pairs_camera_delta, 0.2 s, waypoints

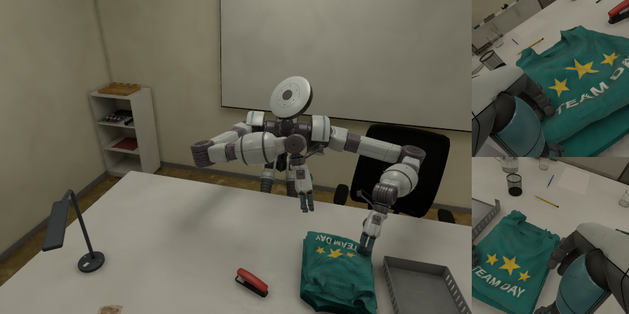R 315 183 1214, 33 73 60, -20 68 -71, 67, tips 21 14 153, 30 102 155, 6 102 155. L 568 396 1271, -10 86 50, 40 -42 81, 49, tips 21 -23 153, 30 -93 155, 6 -93 154. Base. Camera 1051, 1 -87 -49

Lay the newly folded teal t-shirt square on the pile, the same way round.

R: position x=+0 y=+0 z=+0 grip=+1 thumb thumb_x=+0 thumb_y=+0 thumb_z=+0 index index_x=+0 index_y=+0 index_z=+0 middle middle_x=+0 middle_y=+0 middle_z=+0 | L: position x=+0 y=+13 z=+7 rotation rx=-1.5 ry=-0.5 rz=+0.9 grip=+1 thumb thumb_x=+0 thumb_y=+0 thumb_z=+0 index index_x=+0 index_y=+0 index_z=+0 middle middle_x=+0 middle_y=+0 middle_z=+0 | base forward=+0 left=+0 turn_left=+0.0
